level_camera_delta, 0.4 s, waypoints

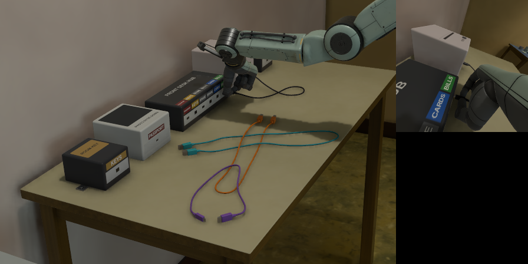R 72 778 1954, -21 96 16, 60 0 80, 0, tips 22 42 128, 25 66 131, 8 54 76, -14 52 68. Base. Camera 805, -2 42 91, 100 5 0

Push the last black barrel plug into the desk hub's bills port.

R493499502500500500500t503517491i503485491m500500500r500500500 B500500500
